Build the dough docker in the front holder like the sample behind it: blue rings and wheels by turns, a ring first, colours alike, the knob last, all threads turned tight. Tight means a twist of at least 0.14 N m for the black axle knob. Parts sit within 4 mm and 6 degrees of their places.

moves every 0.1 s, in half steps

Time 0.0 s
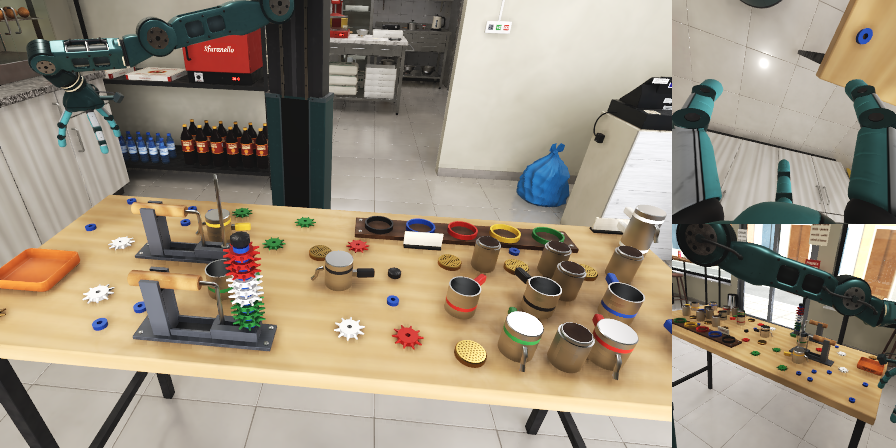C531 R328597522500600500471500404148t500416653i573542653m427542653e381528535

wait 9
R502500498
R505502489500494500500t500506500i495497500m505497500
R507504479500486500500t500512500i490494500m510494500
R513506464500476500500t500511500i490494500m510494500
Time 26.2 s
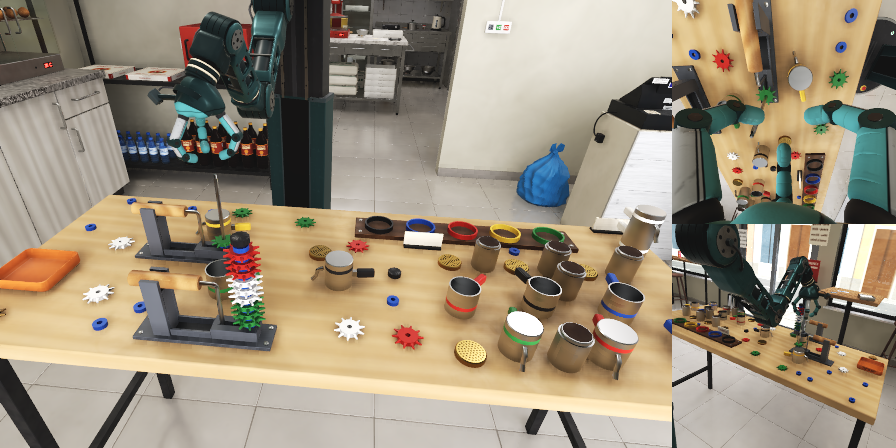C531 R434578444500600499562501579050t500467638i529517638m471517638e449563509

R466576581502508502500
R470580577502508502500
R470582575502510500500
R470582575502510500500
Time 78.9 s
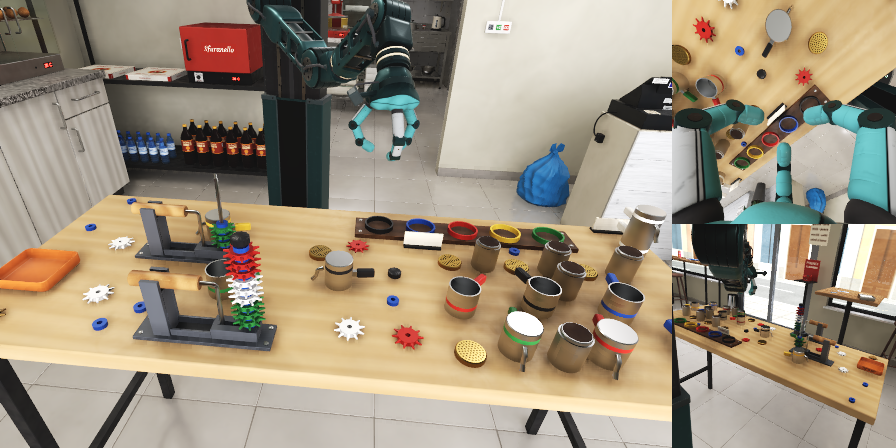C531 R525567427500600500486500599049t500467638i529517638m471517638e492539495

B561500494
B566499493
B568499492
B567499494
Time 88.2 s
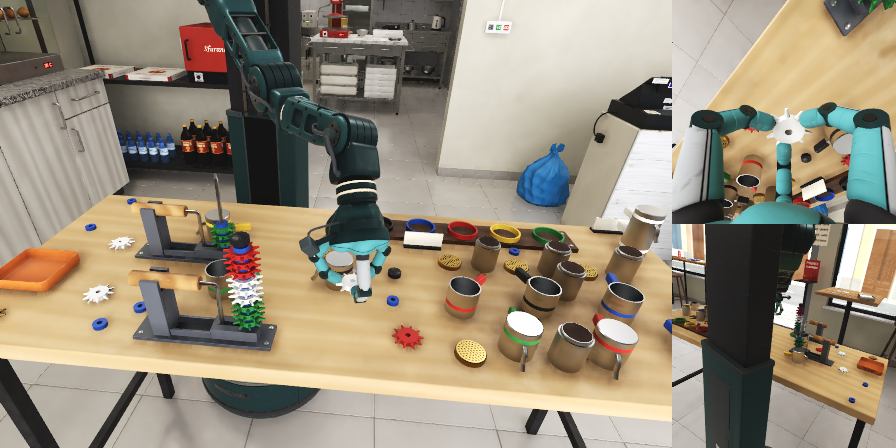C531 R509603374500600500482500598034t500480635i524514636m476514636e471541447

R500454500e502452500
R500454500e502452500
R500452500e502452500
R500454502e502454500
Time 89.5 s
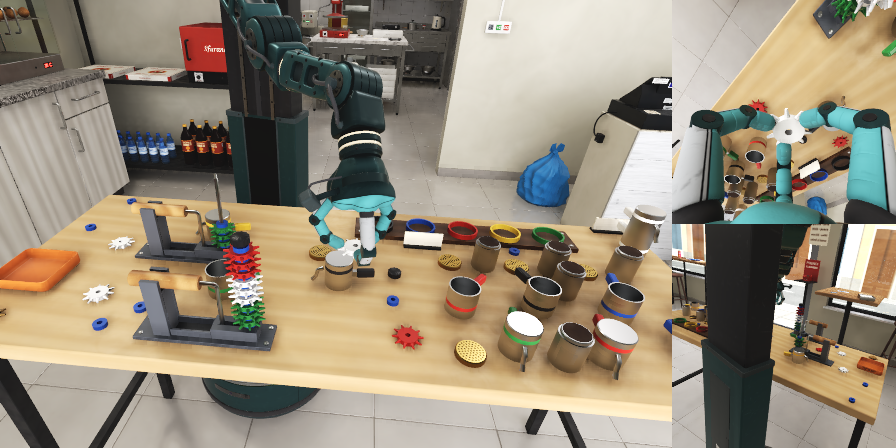C531 R510587374500600500482500598034t500480635i524514636m476514636e471521446

R470492524500506500500
R449488542500510500500
R435482554500514500500
R423480567500516500500
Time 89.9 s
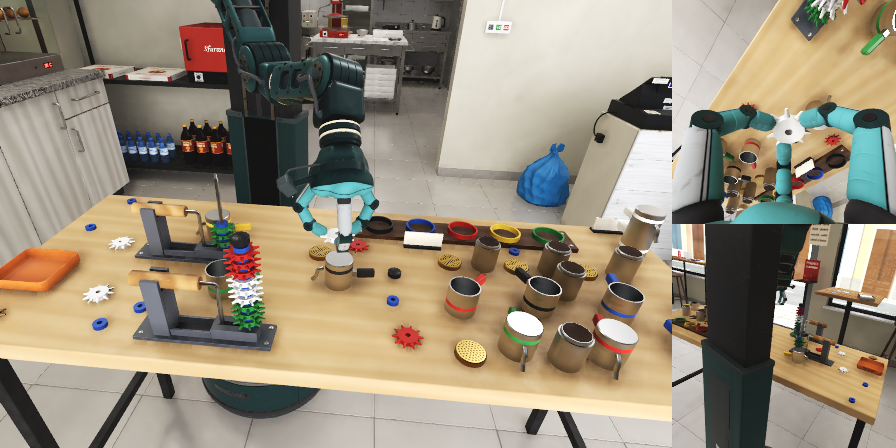C531 R501585381500600500489500599034t500480635i524514636m476514636e464535455

R417478570502518502500
R415480570502518502500
R415480570502518502500
R413480570502518502500
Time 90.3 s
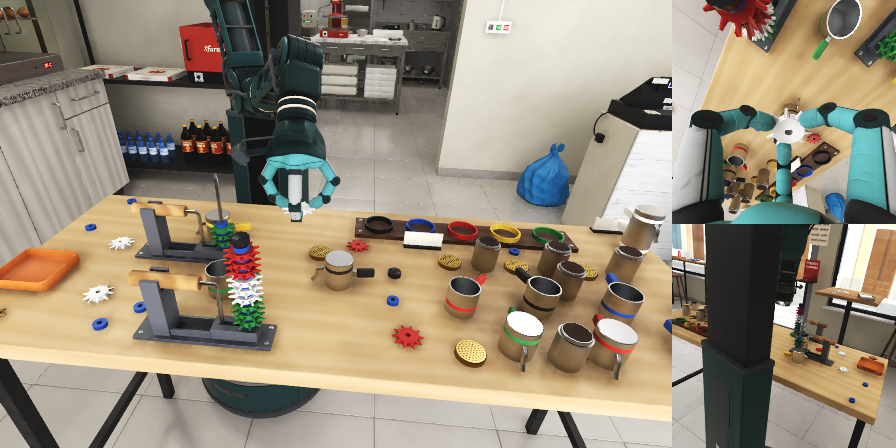C531 R484581395500600500501500600034t500480635i524514636m476514636e454548467

R415478570502518502500
R413478570502518502500
R413480572500518502500
R413480570500518500500
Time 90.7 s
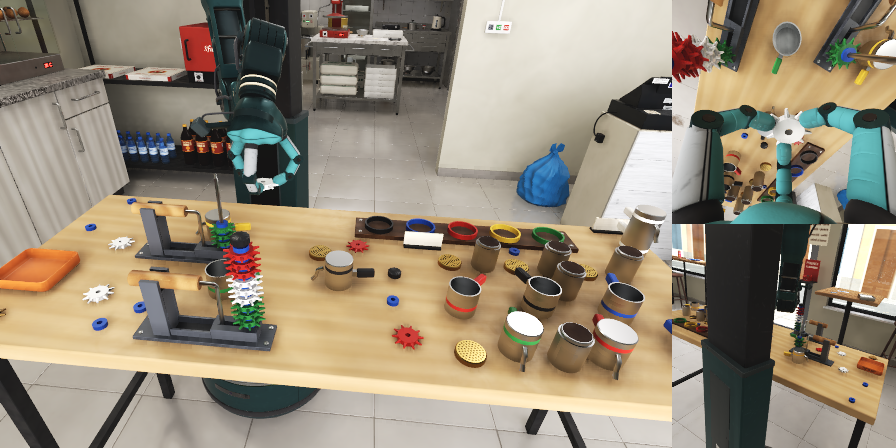C531 R466576410500600499514501599034t500480635i524514636m476514636e446555478

R415480570502518500500
R417480568502516502500
R424482562502516502500
R440486549502512502500
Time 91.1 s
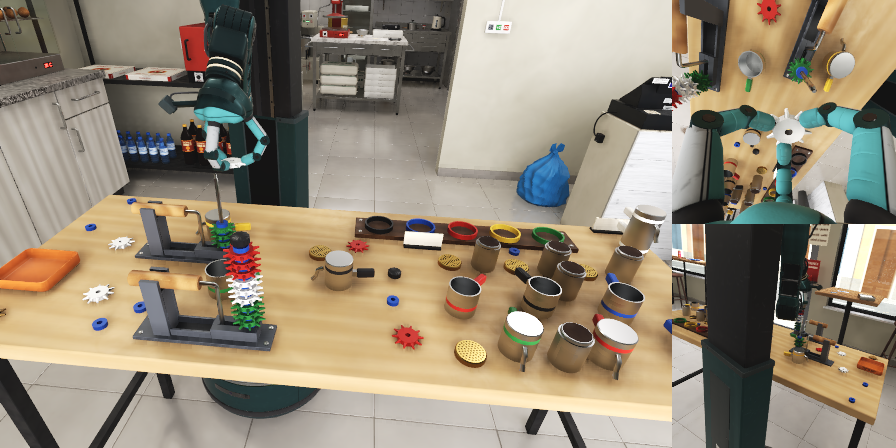C531 R450572424501600499525500597034t500480635i524514636m476514636e439559488

R457490534502510502500
R477494518
hold
hold
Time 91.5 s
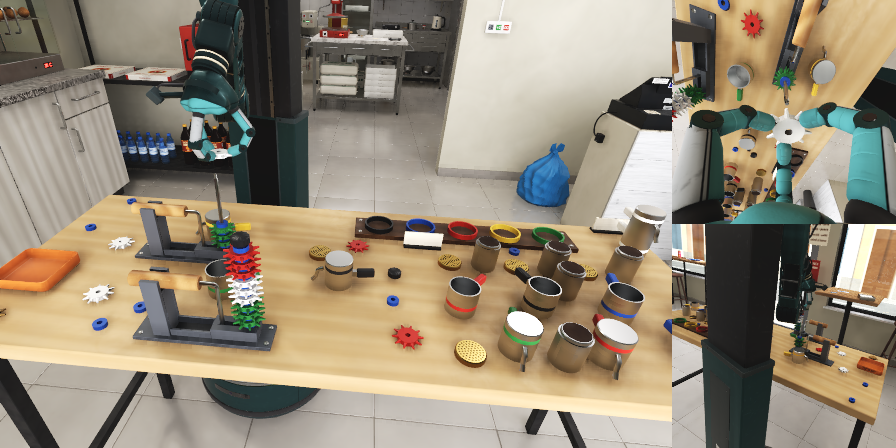C531 R444571429500600500529500596034t500480635i524514636m476514636e437559491

R500500498
R498502498
R489512498
R483528495
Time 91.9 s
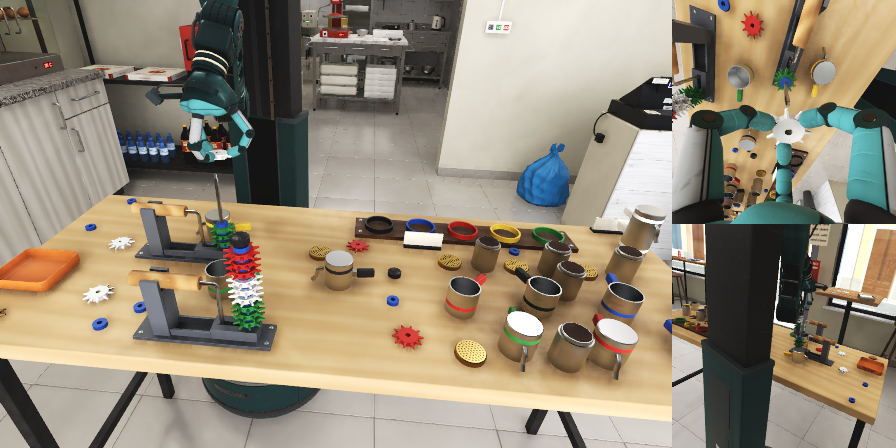C531 R443572429500600500529500596034t500480635i524514636m476514636e436560491

R483538495
R489542496498500500500
R496538499
R500532500
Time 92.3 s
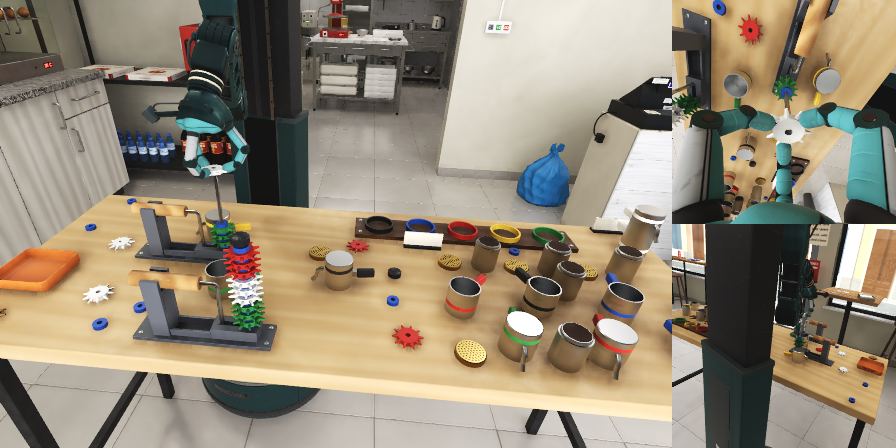C531 R441580428500600500529500596034t500480635i524514636m476514636e435561497

R500530500
R500534500
R500550500
R500564500
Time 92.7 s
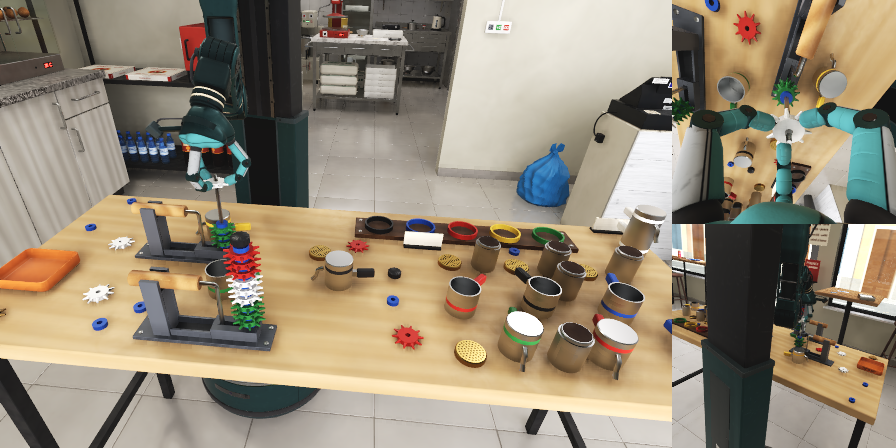C531 R441587428500600500529500596034t500480635i524514636m476514636e434561502

R500568500
R500564500
R500548502
R500532500
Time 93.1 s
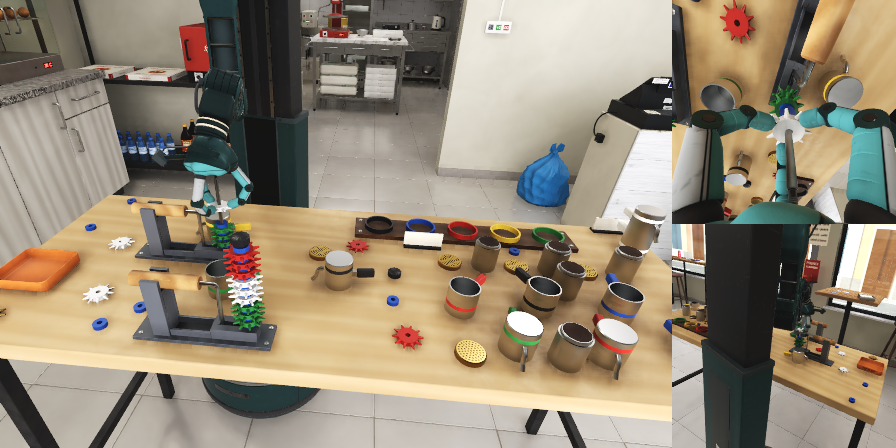C531 R441600428500600500529500596034t500480635i524514636m476514636e433561506

R500516500
hold
hold
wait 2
Rt500496501i500500501m501500500
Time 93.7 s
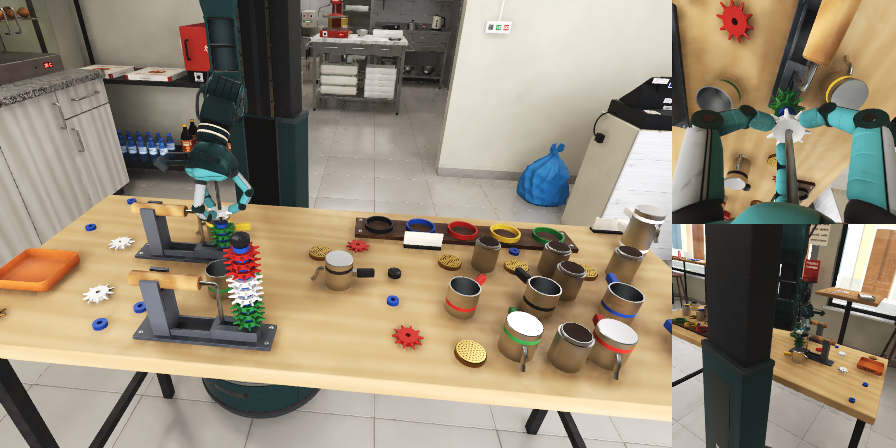C531 R441602428500600500529500596034t500480635i524514636m476514636e432561507

R500498500t500490502i503502501m497502501
R500494500t500488503i505503502m495503502
R500478500t500491502m495503502
R500458500
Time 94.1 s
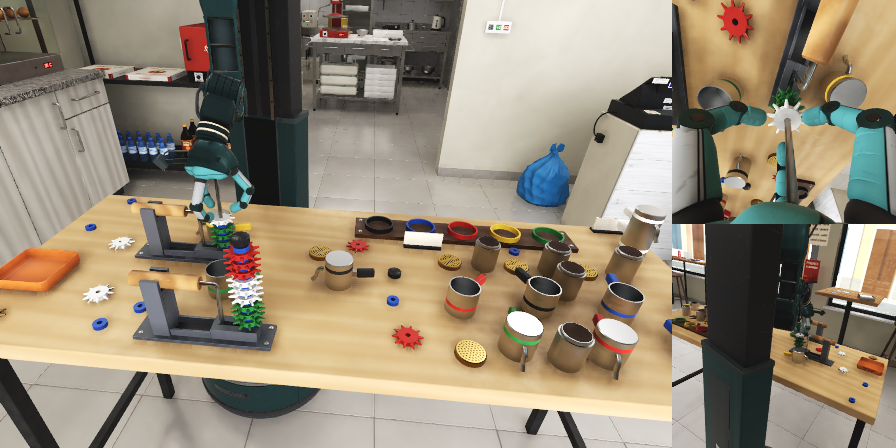C531 R441600428500600500529500596047t500468638i528516637m472516638e432561507

R500428498
R500408498502500498500
R500402498
R497414496
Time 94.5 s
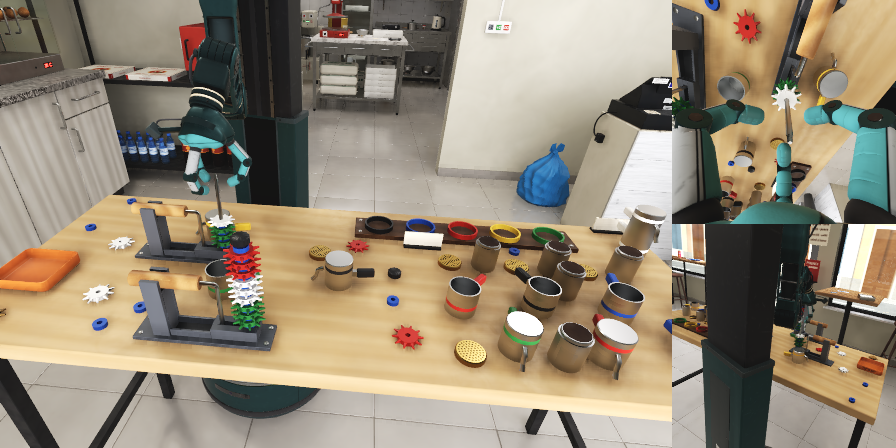C531 R441584428501600500529500596050t500467638i529517638m471517638e434561500

R486432478
R473450454500502502500
R455474429500504502500
R440494413500506500500
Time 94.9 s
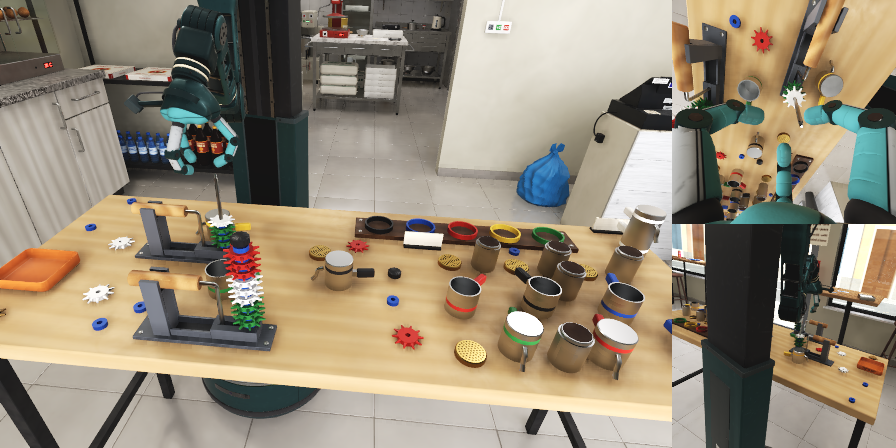C531 R436573420500600500530500595050t500467638i529517638m471517638e435558486

R428514407500508500500
R425528410500508500500
R426540416500508500500
R427544420498510500500
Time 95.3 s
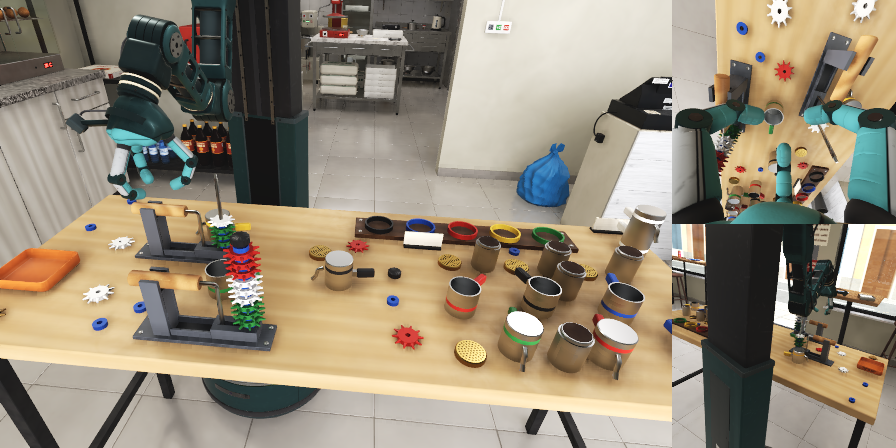C531 R421578401501600501535498593050t500467638i529517638m471517638e430554473

R429548419496510501500
R430548417496510501500
R433548419498510500500
R438544424498508500500
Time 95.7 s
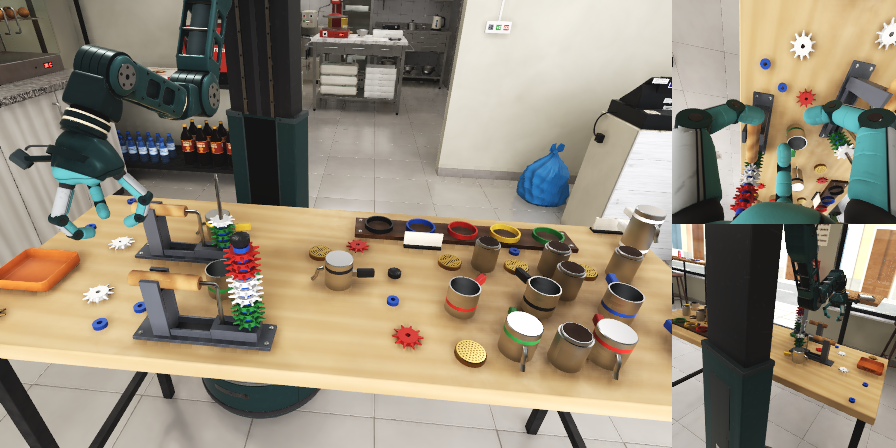C531 R406587385501600501542499591050t500467638i529517638m471517638e424548463

R449536440498506502500
R464526460498504502500
R482514481
hold
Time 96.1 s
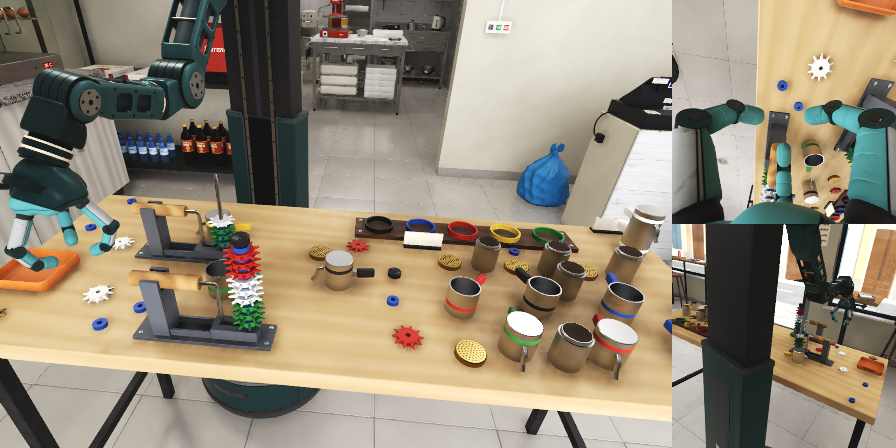C531 R398593376500600501545499589050t500467638i529517638m471517638e420542455

hold
R502500500498500500500
hold
R500506500
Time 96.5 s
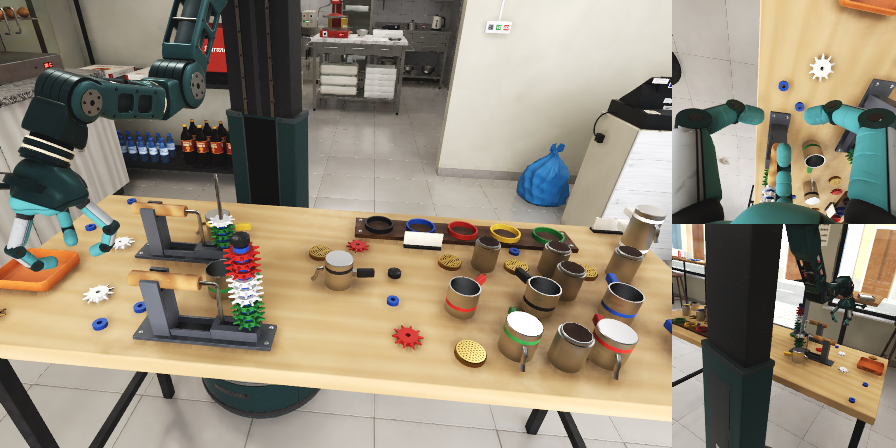C531 R398592376500600500545500589050t500467638i529517638m471517638e420542455

R500518500e500518502
R500536502e500536500
R500548502e500548500
R500552500e500546500
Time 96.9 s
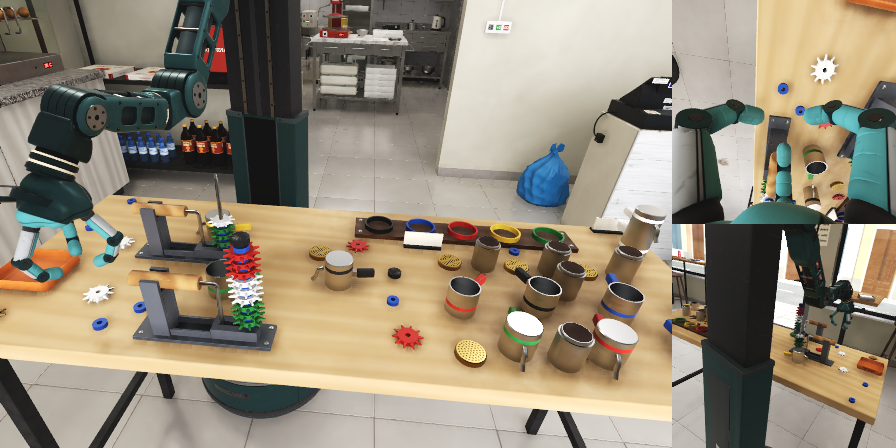C531 R398599376500600500545500589050t500467638i529517638m471517638e421548455

R500550498e500544500
R500540500e500544500
R500522500e500534500
hold
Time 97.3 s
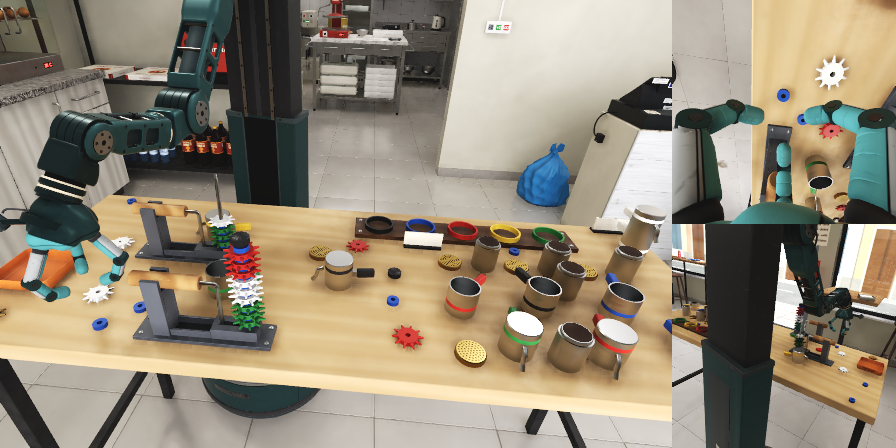C531 R398607376500600500545500589050t500467638i529517638m471517638e421557455

hold
hold
hold
R500504500t500500499i499500499m501500499
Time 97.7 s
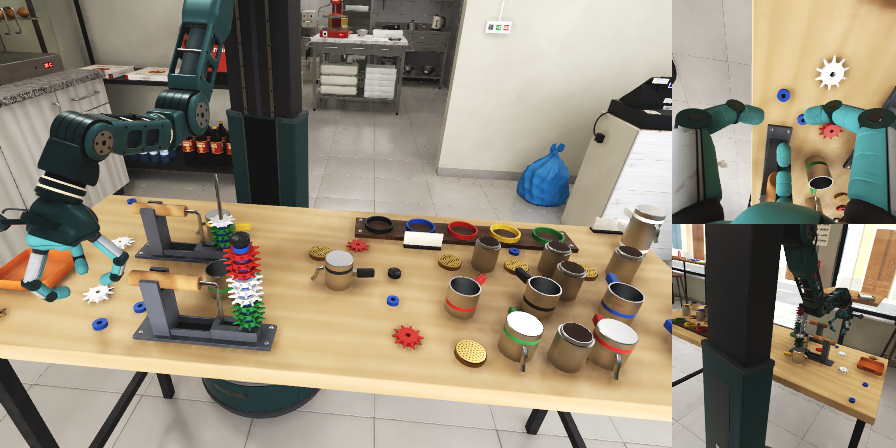C531 R398607376500600500545500589050t500467638i529517638m471517638e421557455

R500520500500502500500t500505498i496497498m505497498
R500536498i496497499
R500550500m504498499
R500554498t500501500i497498500m503498500
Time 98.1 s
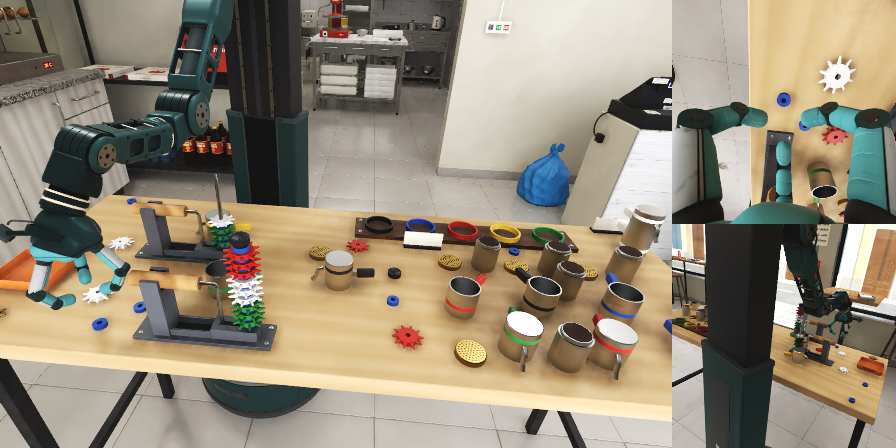C531 R398613375500600500546500589041t500471636i525515637m475514636e421557455

R500558500
R500556500t500503500m501500500
R500556500t500505499i497498498m503498498
R500552500t500501500i499499500m501499500
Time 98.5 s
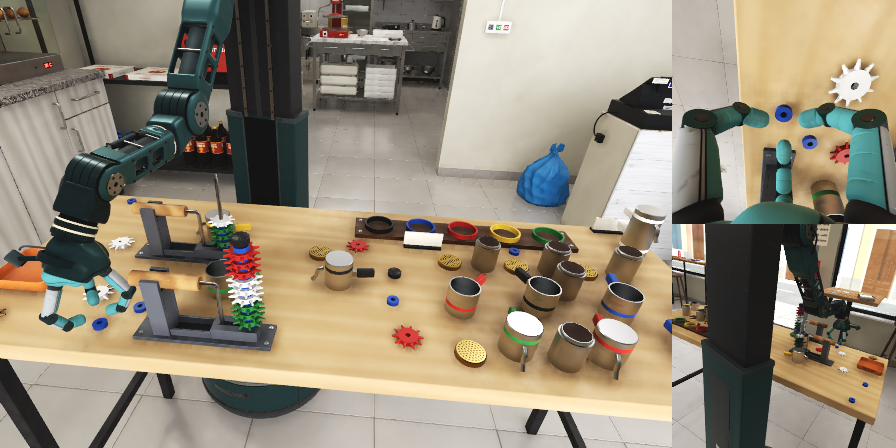C531 R398625375500600500546500589036t500474636i523513636m477513636e420556454

R500542500i500500501m500500501
R500530500i501501501m499501501
R500516500
hold
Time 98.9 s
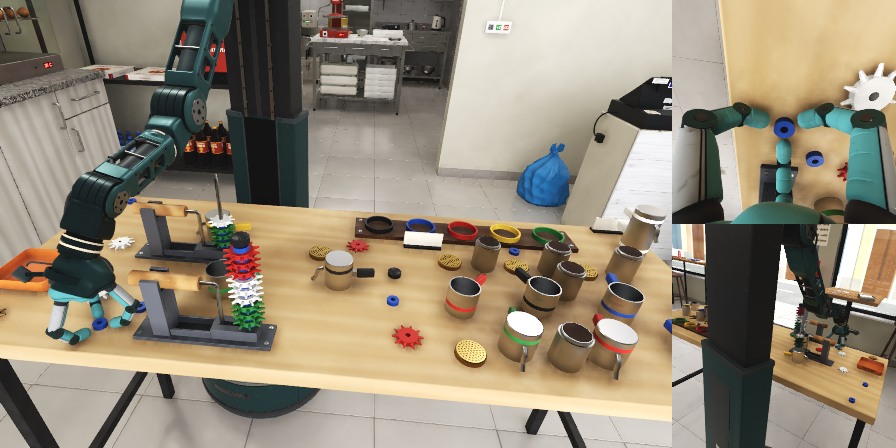C531 R398631375500600500546500589036t500473636i523513636m477513636e420555453

hold
Rt500503500i498499500m502499500
Rt500505500i496498500m504498500
Rt500505500
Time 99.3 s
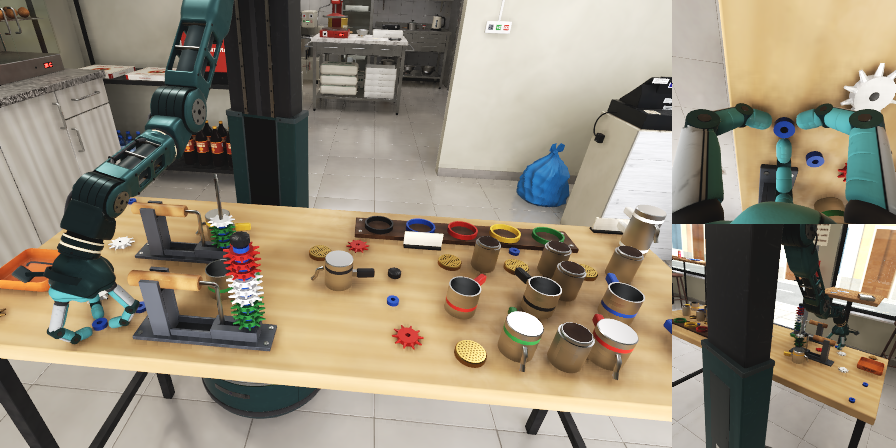C531 R398632375500600500546500589030t500477636i521512636m480512636e420555453

Rt500504500i496498500m504498500
Rt500503500i496498500m504498500
Ri496498501m504498501
R500502500500498500500t500503501i496498501m504498501
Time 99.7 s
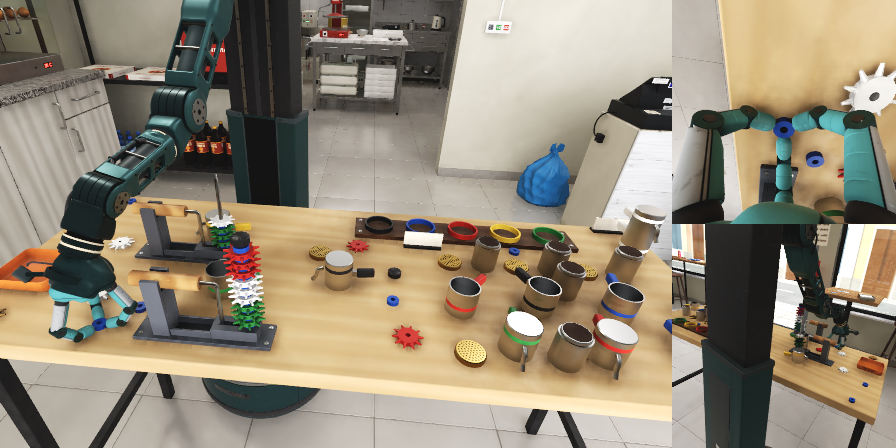C531 R398631375500600500546500589022t500480636i516509636m484509636e420555453

Rt500503500i496498500m504498500
Rt500499500i499500500m501500500
Rt500500499i497498498m503498498
Rt500503497i495497496m505497496
Rt500505497i493496495m507496495
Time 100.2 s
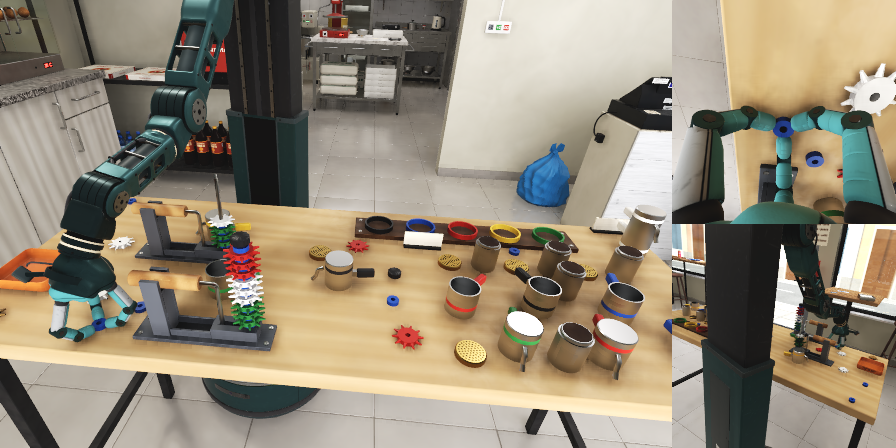C531 R398632375500600500545500589020t500481636i515509636m485509636e420555453

Ri494496496
R500490500m506497497e500490498
R500474500e500472498
R500456500e500458500
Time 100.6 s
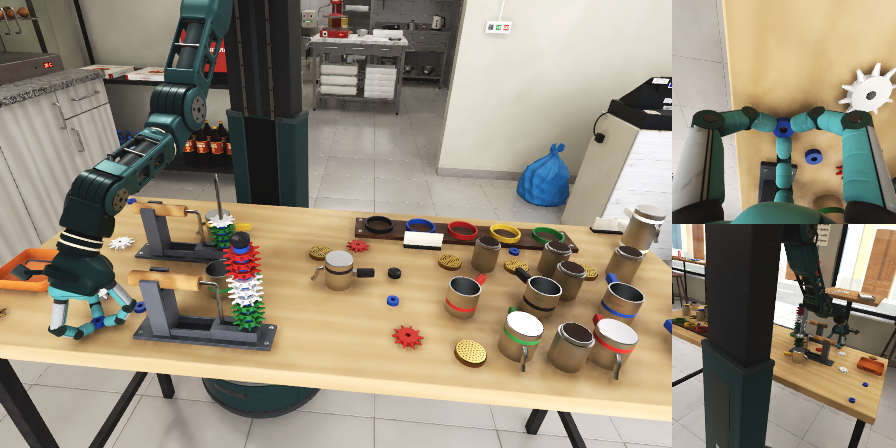C531 R398629375500600500545500589018t500482635i515509635m485508635e420553453

R500448500e500454500
R500446502e500456502
R500452502e500454500
R500466500e499454496
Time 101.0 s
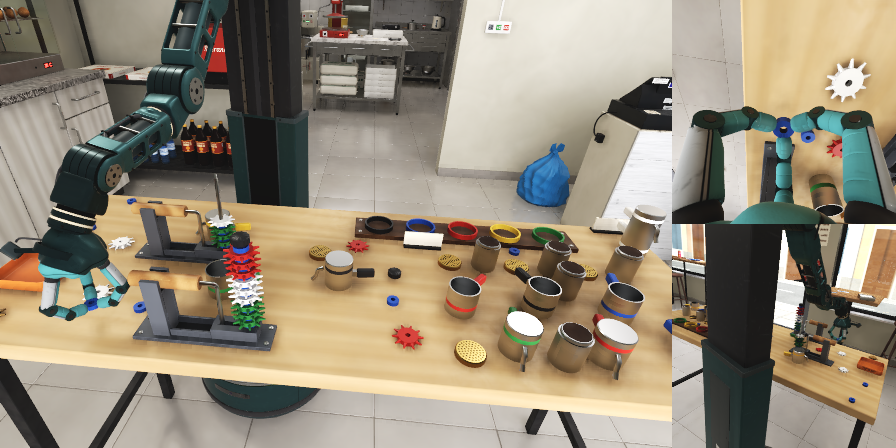C531 R398619375500600500545500589018t500482635i515509635m485508636e420543453

hold
hold
hold
hold
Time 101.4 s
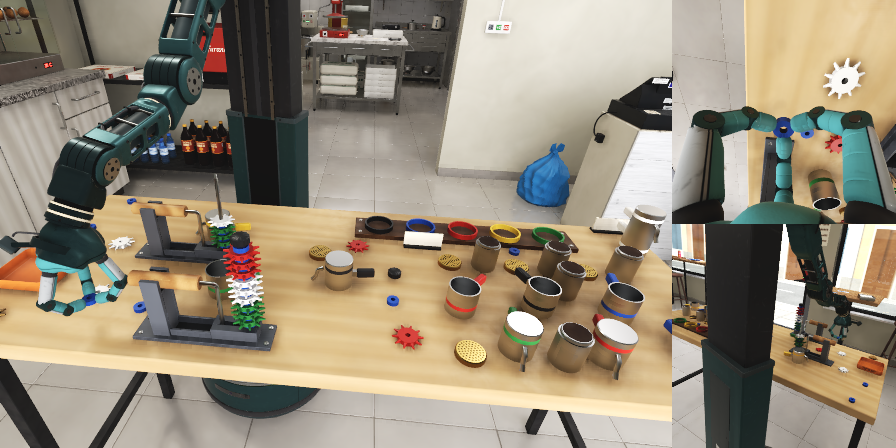C531 R398617375500600500545500589018t500482635i515509635m485508636e420540453

R500498500
R498496502
R496484511
R496470521502498500500
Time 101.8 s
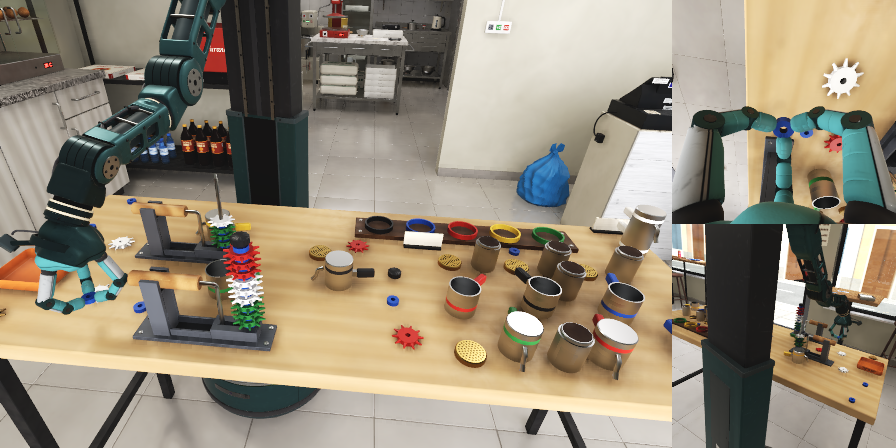C531 R398616376500600500545500589018t500482635i515509635m485508636e420541454

R502448536
R513430549500496500500
R533420557
R549422558
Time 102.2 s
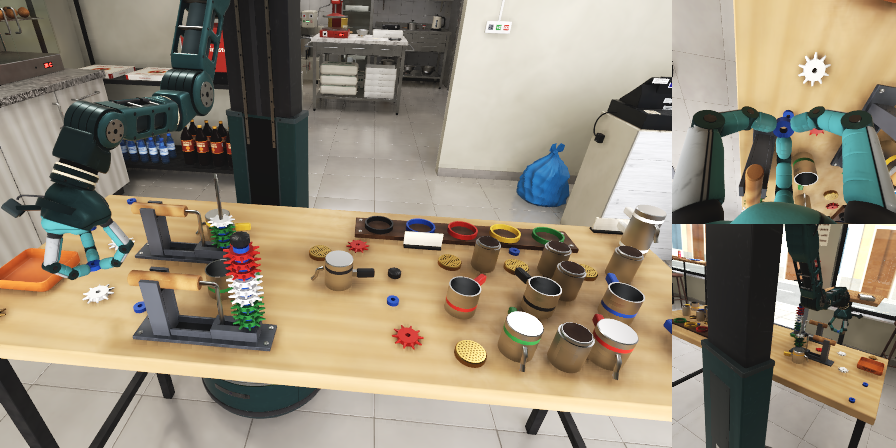C531 R400603385500600499543501590018t500482635i515509635m485508636e423549465

R563426558
R569432557
R571436558
R570440563
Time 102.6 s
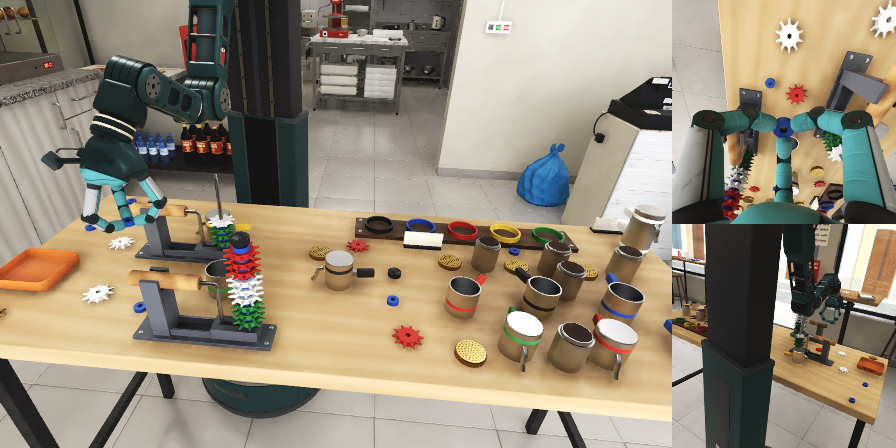C531 R414589397500600499543501590018t500482635i515509635m485508636e428554475

R570446571502498500500
R569452577502496500500
R567458581502494500500
R565462582504494499500
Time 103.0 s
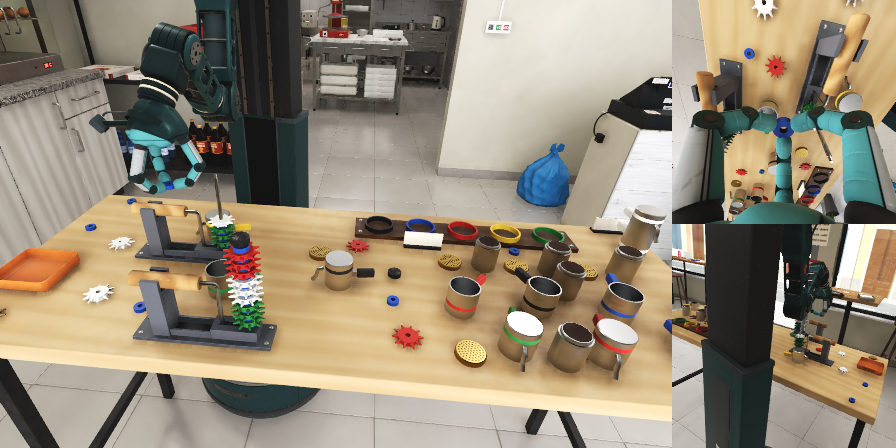C531 R427578412499600499541501591018t500482635i515509635m485508636e433557484

R563470580504496499500
R560476575502496500500
R547484559
R534488541502498500500
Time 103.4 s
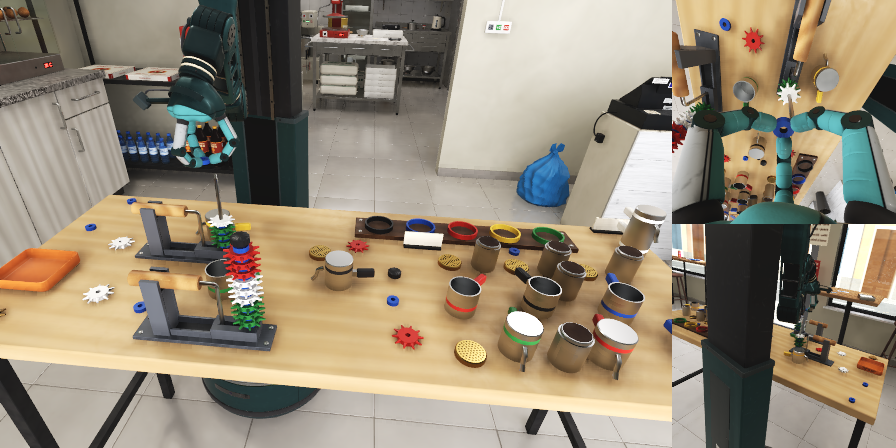C531 R439573427499600499538501593018t500482635i515509635m485508636e436559492

R518494521
hold
hold
hold
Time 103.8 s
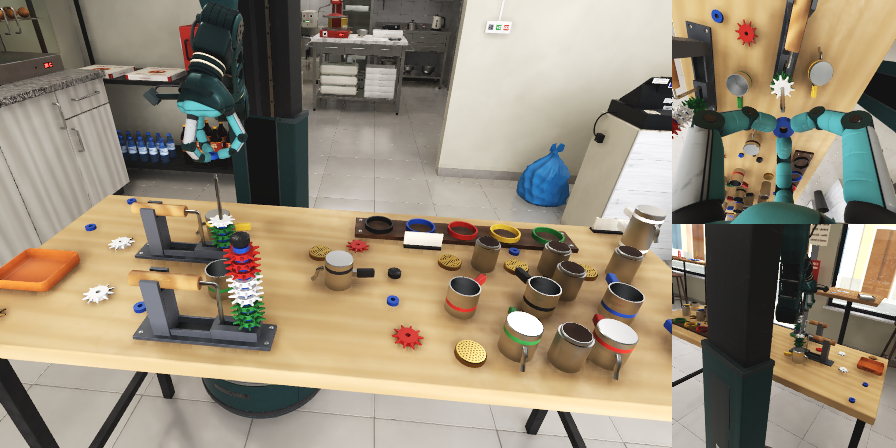C531 R441572430499600500538500593018t500482635i515509635m485508636e436559493

R500520498
R500538498500500498500
R500544500
R500538500
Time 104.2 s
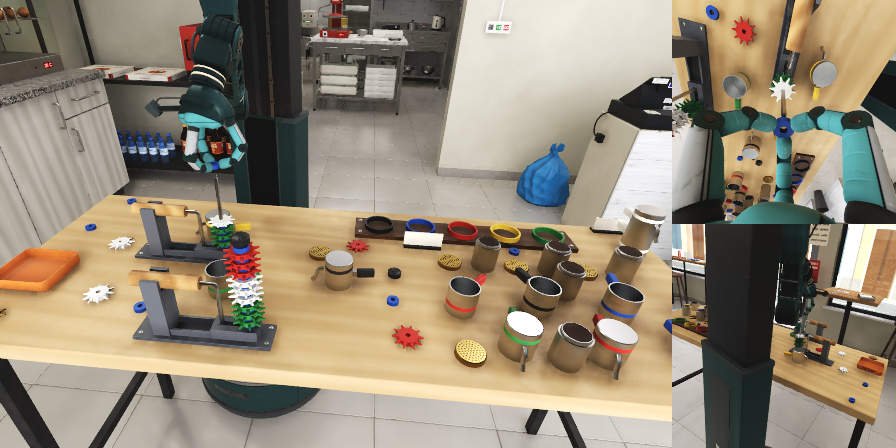C531 R441578430500600500537499593018t500482635i515509635m485508636e435560497

R500534500
R500536498
R500548500
R500562500
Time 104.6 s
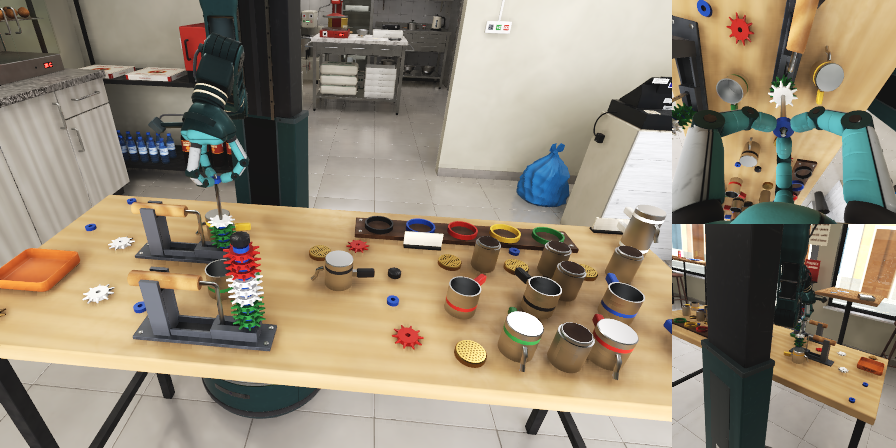C531 R441586429500600500537499593018t500482635i515509635m485508636e434561501

R500572502
R500572500
R500558500
R500538500
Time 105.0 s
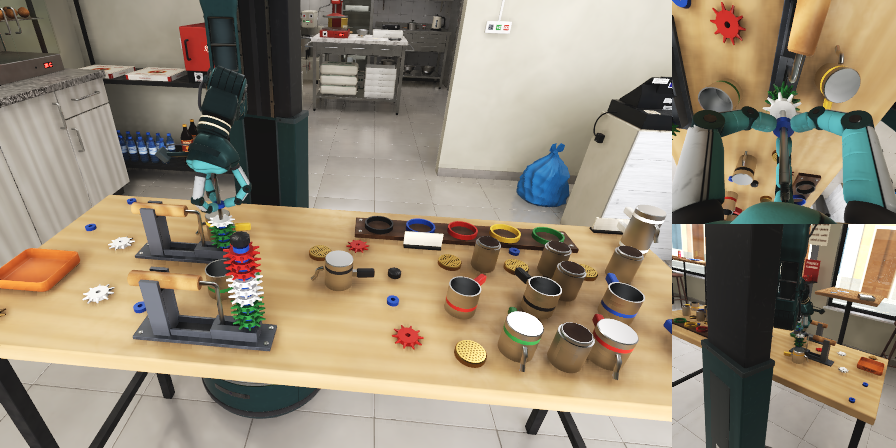C531 R441600429500600501538499593018t500482635i515509635m485508636e433561507

R500518500
R500506500i495495497
Ri495495497
Ri495495497
